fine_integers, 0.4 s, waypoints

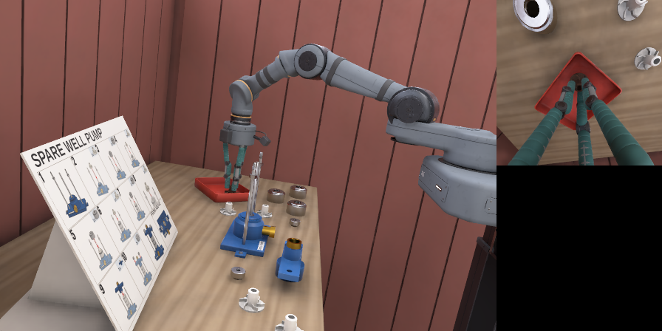R 649 -259 38, 0 0 -100, -50 87 0, 17. Base. Camera 461 1018 410, 11 -97 -23, -98 -14 13
64874,-25915,3848,8113,-30312,-14,1715,0,0,0

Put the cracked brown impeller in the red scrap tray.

64911,-25940,3280,8128,-30337,10,1266,1,-1,0
